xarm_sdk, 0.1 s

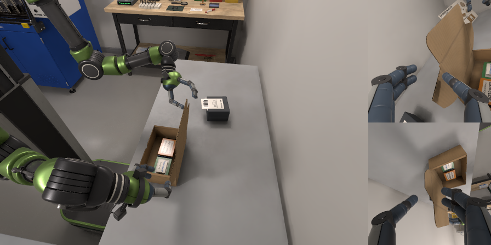R 578 -206 245, 23 59 -77, -93 38 1, 46, tips 0 -32 146, 12 31 146, -12 31 146. L 606 144 238, 71 -65 -29, -66 -45 -60, 50, tips 0 34 146, 12 -33 147, -12 -33 147. Base. Camera 694 -420 753, -12 65 -75, 98 18 0
right.set_servo_cartesian([578.0, -205.7, 245.4, 179.4, 39.6, -112.6])
right.set_gripper_position(308)
right.move_thumb(0.0, -31.9, 145.6)
right.move_index(11.5, 31.0, 146.4)
right.move_middle(-11.5, 30.6, 146.3)
left.set_servo_cartesian([606.4, 144.2, 238.2, -115.6, -48.4, -112.7])
left.set_gripper_position(335)
left.move_thumb(0.0, 33.9, 145.6)
left.move_index(11.5, -33.2, 146.9)
left.move_middle(-11.5, -32.7, 147.0)
base.move(0.0, 0.0, 0.0)

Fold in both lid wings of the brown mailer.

right.set_servo_cartesian([577.9, -206.0, 245.4, 179.4, 39.6, -112.6])
right.set_gripper_position(304)
right.move_thumb(0.0, -32.0, 144.8)
right.move_index(11.5, 30.8, 146.4)
right.move_middle(-11.5, 30.7, 146.2)
left.set_servo_cartesian([608.5, 109.4, 238.2, -112.6, -46.4, -117.4])
left.set_gripper_position(336)
left.move_thumb(0.0, 33.8, 146.1)
left.move_index(11.5, -33.4, 146.6)
left.move_middle(-11.5, -32.5, 147.0)
base.move(-0.1, -0.2, 0.0)
